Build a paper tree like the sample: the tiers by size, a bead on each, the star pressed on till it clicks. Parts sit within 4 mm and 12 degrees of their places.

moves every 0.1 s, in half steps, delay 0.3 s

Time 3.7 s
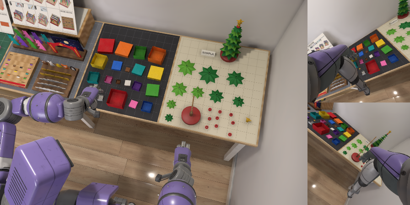C568 R499792302500600500514500599096t515488623i521606624m504606625r487607622e483691229 L411777363500600500486500401096t515512623i521394624m504394625r487393622e332739342

hold
Lm500502500
Li498500500m500519499r500511501
Li496500500m500544485r500542494
Li495500500m502556462r502564467
Lm502542456r503552448
Li498500500m502519468r503525455
Lr501503475
Lm500501494r500500492
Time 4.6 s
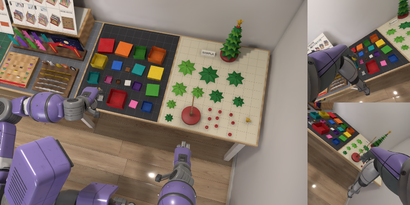C568 R499792302500600500514500599096t515488623i521606624m504606625r487607622e483691229 L411777363500600500486500401076t515512623i517395624m505447600r488449604e332739342

Lm500500495r500499496
Rm500498500 Lr500500498
Ri498500500m500481499r500489501
Ri496500500m500456485r500458494
Ri495500500m502444462r502436467
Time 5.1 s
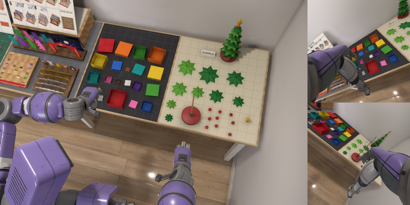C568 R499792302500600500514500599096t515488623i521606624m504606625r487607622e483691229 L411777363500600500486500401072t515512623i516395624m506457575r490460567e332739342

Rm502458456r503448447
Ri498500500m502481468r502476456
Rr501496478
Rm500499493r500499493
Rm500500495r500500495
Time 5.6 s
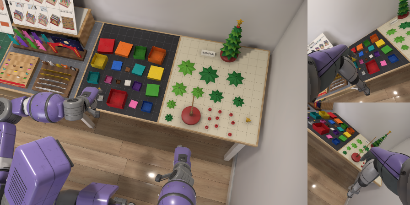C568 R499792302500600500514500599072t515488623i516604624m506545586r490540581e483691229 L411777363500600500486500401072t515512623i516394624m506457574r490460566e332739342

R500508500r500501496 L500508500e503522503
R500522500498500500500e497514511 L500526502498500500500e509564510
R500538500e492528517 L500546502e514598515
R500550500498500500500e493540514 L500554500498500500500e519612516
R500550500e496546507 L500548498e519604512
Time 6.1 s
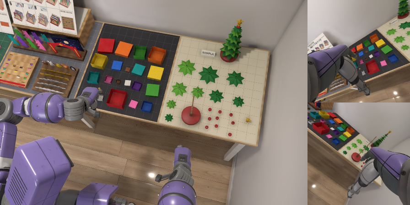C568 R499793302500600500514500599072t515488623i516605624m506544574r490540566e483691229 L411778363500600500486500401072t515512623i516394624m506457574r490460566e332741342

R500544500e495544503 L501544498e518590508
R500540500e492542502 L500540500e518580506
R500538500e492540500 L500536500e518574506
R500536500e492538500 L500534500e514562507
R500534500502500500500e490536501 L500532498502500500500e506544509
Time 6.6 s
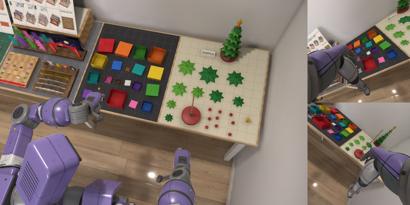C568 R499806302500600499514501599072t515488623i516605624m506544574r490540566e482702232 L411792363500600498486498401072t515512623i516394624m506457574r490460566e336768345

R500528500e484530502 L500524500e502530510
R500516500502500500500e484518502 L500514500502500501500e502516508
R500502500 L500500500
hold
hold
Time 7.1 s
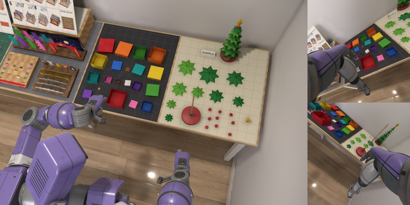C568 R499815302500600500514500599072t515488623i516605624m506544574r490540566e479712233 L411800363500600499486499401072t515512623i516394624m506457574r490460566e339783347

hold
hold
R499502502
R499504513502498500500
R496506526503494497500
R494510541505490495500
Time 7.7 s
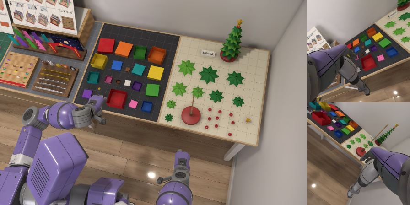C568 R499815302500600500514500599072t515488623i516605624m506544574r490540566e478712233 L411800363500600500486500401072t515512623i516394624m506457574r490460566e339783348

R490514558506488492500
R485518570508486492500
R478520582508486492500e553542536
R472520586511486493500e555554538
R463520588511488493500e559566537
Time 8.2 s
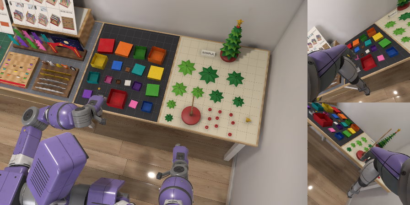C568 R498817311504600503507496600072t515488623i516605624m506544574r490540566e484716236 L411800363500600500486500401072t515512623i516394624m506457574r490460566e339783348

R457518590511490495500e559578537
R455518582510492498500e556590533
R453516574506494500500e551602530
R452512564503496503500e544610528
R457510548500498506500e537616515
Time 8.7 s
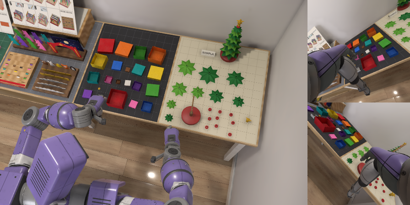C568 R490822334509599513495488599072t515488623i516605624m506544574r490540566e498730248 L411800363500600500486500401072t515512623i516394624m506457574r490460566e339783348

R463508532496500509500e527618508
R469508516493500512500e517618502
R478508502487498516500e505616497
R484506487487496520500e496612485
R492504475487494520500e487604481
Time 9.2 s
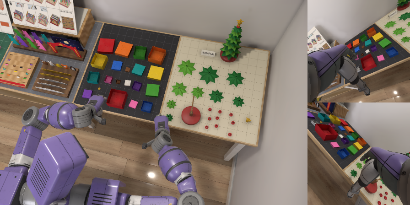C568 R479825349505599514492486599072t515488623i516605624m506544574r490540566e509759254 L411800363500600500486500401072t515512623i516394624m506457574r490460566e339783348

R499506463487492520500e480596472
R502502458489490521500e476588469
R505504453491490521500e473576468
R505504453493490520500e471564468
R506502457496492516500e474548472
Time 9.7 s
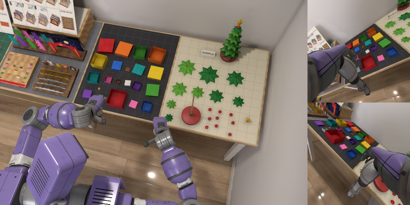C568 R473827345487599501490498599072t515488623i516605624m506544574r490540566e507789250 L411800363500600500486500401072t515512623i516394624m506457574r490460566e339783348

R507502463497492513500e477538475
R506502467497494511500e481530482
R504502476498496509500
R503502487
hold
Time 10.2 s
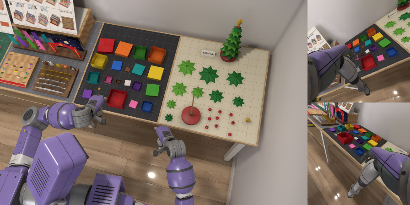C568 R474828333471596495482500598072t515488623i516605624m506544574r490540566e500805241 L411800363500600500486500401072t515512623i516394624m506457574r490460566e339783348

hold
hold
L468504512499502496500t500495501i500505501e453490502
L433508528500504494500t500489501i500511501e403478500
L407510538498506486500t500489501i500511501e365488487
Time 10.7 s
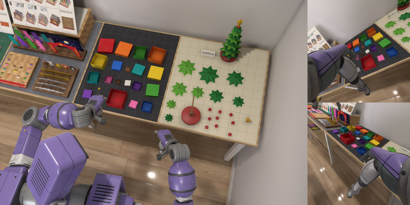C568 R475828329467594493480500598072t515488623i516605624m506544574r490540566e498808239 L411800363500600500486500401072t515512623i516394624m506457574r490460566e339783348

L397514541495512479500t500487500i500513500e355514467
L394516544493516473500t500488500i500513500e352540445
L392520546493518471500t499487500i499513500e364546429
L394520546491518471500t500487500i500513500
L396520545490518469500t500488500i500511500
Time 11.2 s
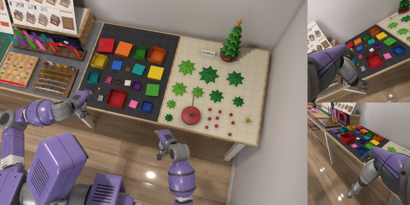C568 R475828329466594493480500598072t515488623i516605624m506544574r490540566e498808239 L391803372512599497479500402049t515498624i516410625m506457574r490460566e314782345

L394520546490518469500t500491500i500505500
L394518546490516469500t500498500i500504500
L395518548489516472500t500498500
L396520547490514476500i500503500
L409518540491512482500t501490498i501511498m500500498r500500498
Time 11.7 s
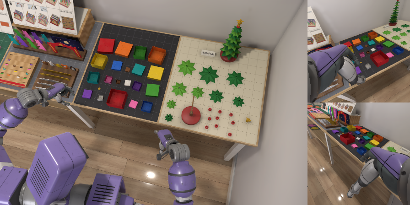C568 R475828329467594493480500598072t515488623i516605624m506544574r490540566e498808239 L366807382535593486464499407025t515481624i515426625m506457574r490460566e283790325

L425514531495508487500t500498500i500502500m500500501r499500500
L457508517i499498500m500500501r500500501
L487504505500502500500t499504501i499494501r500500501
hold
Lt500501500
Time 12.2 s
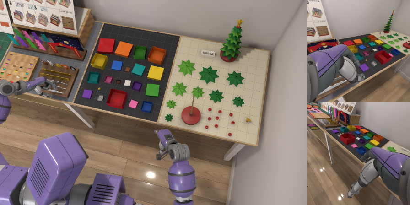C568 R475828329467594493480500598072t515488623i516605624m506544574r490540566e498808239 L339812393552581473454501411016t515476624i516432625m506457574r490460565e278792318

hold
B502500496
B506500488
B510500479
B515499470
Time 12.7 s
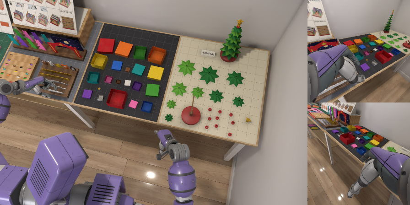C568 R475828329467594493480500598072t515488623i516605624m506544574r490540566e498808239 L339812394551582473453500412021t515479624i515428625m506457574r490460566e278792318

B518499463
B522499454
L500500500 B526499447
B529499442
B531498435
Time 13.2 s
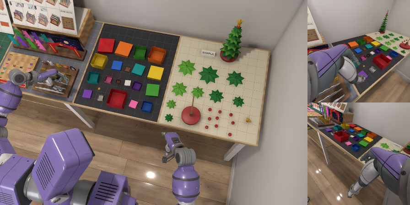C568 R484828325466594497490500600072t515488623i516605624m506544574r490540566e498808235 L356812404548582468444500417021t515479624i515428625m506457574r490460566e286792333

B533497430
B535497427
B538497422
B539497421
B539497419
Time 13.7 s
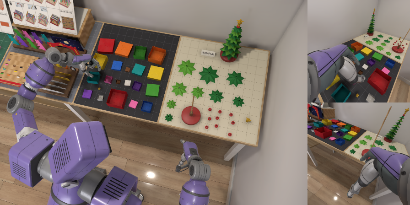C568 R505828315466594505514500599072t515488623i516605624m506544574r490540566e496808224 L399812422539582457426500433021t515479624i515428625m506457574r490460566e312792368

B539497418
B540497416
B539497419
B537497423
B536497425
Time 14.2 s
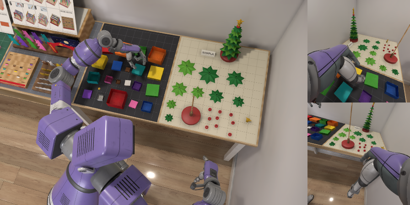C568 R524828297469594514541500591072t515488623i516605624m506544574r490540566e491808211 L451812429526582448410500456021t515479624i515428625m506457574r490460566e358792403

B535497427
B533498432
B531498437
B527498444
B523499452
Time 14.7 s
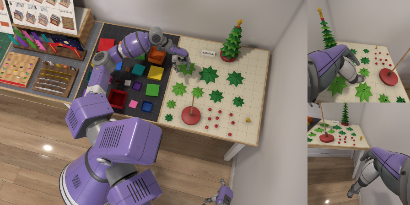C568 R540828271475594523567500574072t515488623i516605624m506544574r490540566e482808200 L512812418508582443401500486021t515479624i515428625m506457574r490460566e410792422

B520499458
B516500467
B512500475
B508500483
B504500492
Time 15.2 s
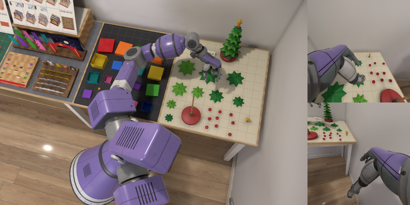C568 R545828253479594527580500560072t515488623i516605624m506544574r490540566e474808194 L546812403497582443400500505021t515479624i515428625m506457574r490460566e449792426

hold
hold
hold
hold
R508504531t500501500i500499500 L494516526
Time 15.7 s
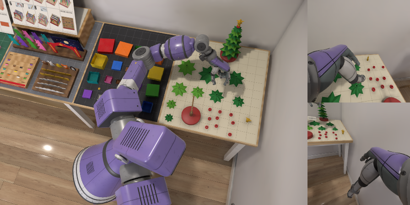C568 R545828249481594528582500557072t515488623i516605624m506544574r490540566e472808193 L552812399495582443400500509021t515479624i515428625m506457574r490460566e460792426

R516508564t500506502i500494502 L489532554500498500500
R522512587t500511501i500489501 L487550571500492500500
R524514595t500515501i500485501e564484506 L486562574500488500500
R522516602i500488500e572504525 L483570572500484500500
R520514600t500510500i500490500e569532544 L483570570500484500500
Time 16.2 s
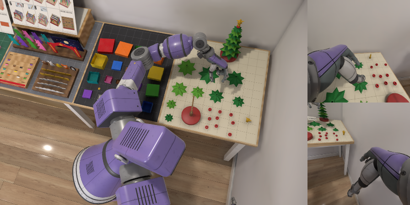C568 R547829258480594528582501557067t515491624i516602625m506544574r490540566e476806193 L551816407496582443400500508021t515479624i515428625m506457574r490460566e458793426

R518514603t500512500i500488500 L483574570500484502500
R517512605t500512500i500488500 L486574566500486500500
R517512605502498500500t500511500i500489500 L490568558502490500500
R516512603504496501500t500509500i500495500 L493556547
R516512601504494501500t500498500 L496532526
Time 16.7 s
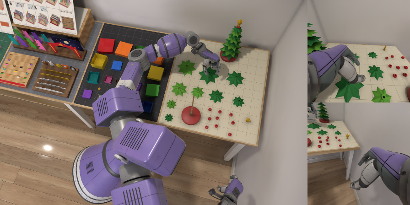C568 R553834285480594528582501557037t515510625i516581626m506544574r490540566e494810201 L547835426503582442400500494021t515479624i515428625m506457574r490460566e453797426

R516512601504492501500t500508499i500489498m500500499r500500499
R516512601505492503500t500501500i499498500m501500500r500500501
R517514599505492503500t500507499i500494499r500500499
R519514598505492503500t500499500i500504501m500500501r500500501 L500500500
R521516600505492503500i500503500
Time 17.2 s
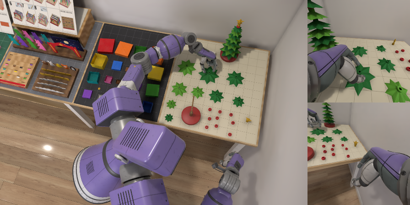C568 R557837313477593529579500561021t515520624i516569625m506543574r490540566e509821224 L546845434505582443400500491021t515479624i515428625m506457574r490460566e456801424

R523518599505492503500t500498500
R525520599505492503500
R532524593504494501500
R538530585504494501500
R544534567504496501500
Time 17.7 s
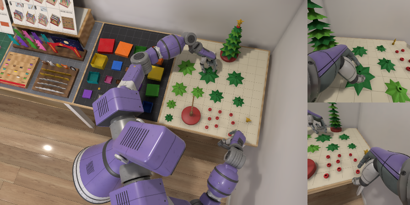C568 R562841341471591531574501568021t515521624i515572625m506543574r490540567e518824249 L546845434505582443400500491021t515479624i515428625m506457574r490460566e456801424

R543536547504498501500
R529524524
hold
hold
hold
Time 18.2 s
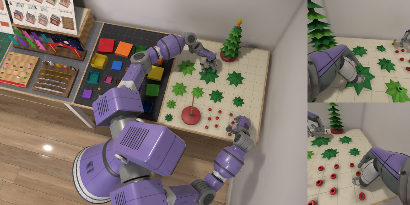C568 R572849359467589532570501571022t515521624i515573625m506543574r490540567e523819270 L546845434505582443400500491021t515479624i515428625m506457574r490460566e456801424

hold
hold
L504510501t500495500i500505500
L507520502
L507522502t500495500i500505500
L504518501t500496500i500505500
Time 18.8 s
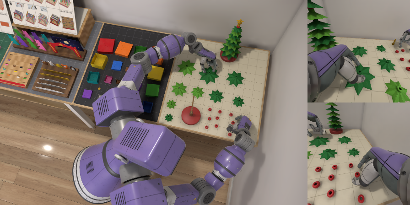C568 R573850359468589532571500571022t515521624i515573625m506543574r490540567e523819271 L546845434505582443400500491021t515479624i515428625m506457574r490460566e456801424

L500510502t500496500i500505500
L500504500t500496500i500505500
L500500500t500496500i500505500
Lt500496500i500505500
Lt500496500i501505500
